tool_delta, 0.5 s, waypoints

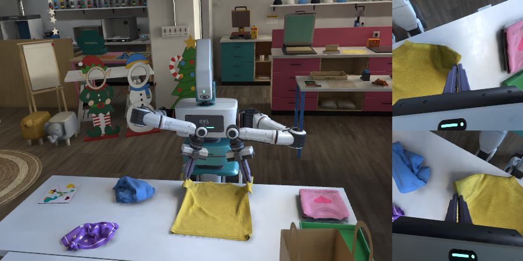R -86 872 1639, -32 94 -6, 93 33 17, 4. L 221 873 1587, 28 95 -11, 88 -30 -36, 4. Base. Camera 1725, -1 35 94, 100 4 0

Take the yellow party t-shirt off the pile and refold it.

R497506492512500500509 L498495492500500500509 B500500500
